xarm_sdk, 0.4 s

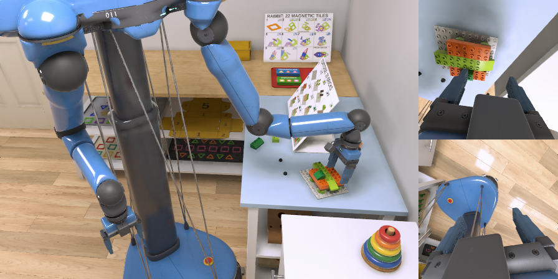R 181 -212 814, 0 0 -100, 0 -100 0, 94. L 401 535 870, -5 -13 -99, 94 -34 0, 79. Base. Camera 954 -338 1756, -68 42 -60, 55 83 -5
right.set_servo_cartesian([181.5, -211.9, 814.3, 180.0, 0.2, 0.0])
right.set_gripper_position(850)
left.set_servo_cartesian([401.1, 534.7, 870.1, -179.9, 8.1, 70.3])
left.set_gripper_position(718)
base.move(0.0, 0.0, 0.0)

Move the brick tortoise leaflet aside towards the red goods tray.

right.set_servo_cartesian([179.8, -212.2, 814.6, 180.0, 0.0, 0.0])
left.set_servo_cartesian([379.7, 578.3, 896.4, -177.0, 4.9, 75.6])
base.move(-1.0, -0.1, 0.0)
